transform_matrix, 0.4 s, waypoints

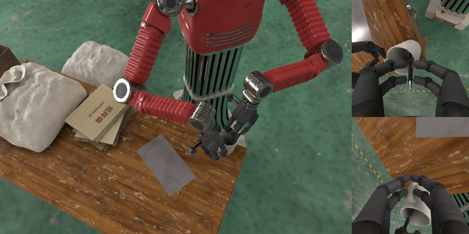R 511 -221 79, 24 22 -95, -90 -31 -30, 0, tips 18 -7 147, 18 8 147, -18 14 147, -18 -14 147. L 468 -117 108, 19 -23 -95, -30 91 -28, 12, tips 18 14 130, 18 -14 130, -18 -14 130, -18 14 130. Camera 818 -486 1015, -47 17 -86, 34 94 -1
right matrix: 0.360 -0.901 0.241 0.511 -0.925 -0.312 0.215 -0.221 -0.119 -0.300 -0.946 0.079; gripper: 0.000; thumb: 0.018 -0.007 0.147; index: 0.018 0.008 0.147; middle: -0.018 0.014 0.147; ring: -0.018 -0.014 0.147
left matrix: -0.936 -0.297 0.189 0.468 -0.336 0.913 -0.231 -0.117 -0.104 -0.280 -0.954 0.108; gripper: 0.012; thumb: 0.018 0.014 0.130; index: 0.018 -0.014 0.130; middle: -0.018 -0.014 0.130; ring: -0.018 0.014 0.130

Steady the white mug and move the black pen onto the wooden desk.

right matrix: 0.362 -0.900 0.242 0.511 -0.925 -0.314 0.216 -0.221 -0.118 -0.302 -0.946 0.079; thumb: 0.018 -0.005 0.145; index: 0.018 0.003 0.145; middle: -0.018 0.004 0.145; ring: -0.018 -0.006 0.145
left matrix: -0.936 -0.297 0.189 0.468 -0.336 0.913 -0.231 -0.117 -0.105 -0.280 -0.954 0.108; gripper: 0.001; thumb: 0.018 0.010 0.130; index: 0.018 -0.006 0.130; middle: -0.018 -0.012 0.130; ring: -0.018 0.012 0.130
